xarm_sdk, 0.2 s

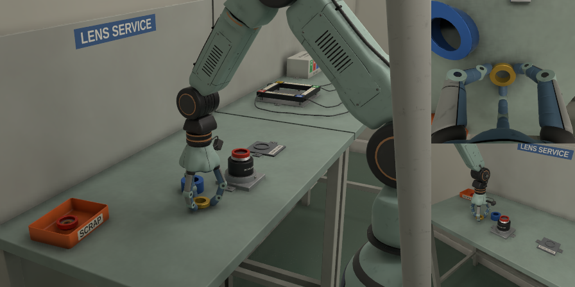R 442 -56 16, 1 0 -100, -87 49 -1, 42, tips 0 -30 146, 25 14 147, -25 14 146. Base. Camera -167 901 590, 47 -81 -35, -87 -50 -2
arm.set_servo_cartesian([441.8, -56.4, 16.3, -179.3, 0.2, -119.4])
arm.set_gripper_position(253)
arm.move_thumb(0.0, -30.2, 146.4)
arm.move_index(24.7, 14.1, 146.7)
arm.move_middle(-25.2, 14.1, 146.4)
base.move(0.0, 0.0, 0.0)

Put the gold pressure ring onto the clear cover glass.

arm.set_servo_cartesian([441.8, -56.4, 16.8, -179.3, 0.2, -119.4])
arm.set_gripper_position(158)
arm.move_thumb(0.0, -18.4, 142.7)
arm.move_index(9.8, 5.7, 140.7)
arm.move_middle(-9.7, 6.1, 140.5)
